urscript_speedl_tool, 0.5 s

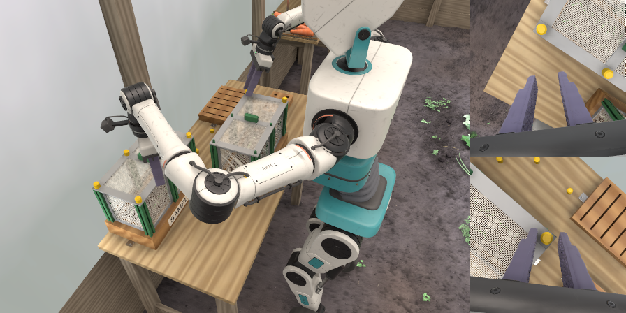R 21 785 1166, -34 94 -5, -16 0 99, 32. L -238 718 665, 0 100 0, -30 0 95, 32. Base. Camera 1025, -3 70 71, 100 4 0

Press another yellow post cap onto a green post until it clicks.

speedl(in_tool([0.065, 0.013, -0.064, 0.12, -0.14, -0.39]), a=5) # right
rq_move(191) # right
speedl(in_tool([0.000, 0.000, 0.000, 0.00, 0.00, 0.00]), a=5) # left
rq_move(191) # left
set_base([0.000, 0.000, 0.000])
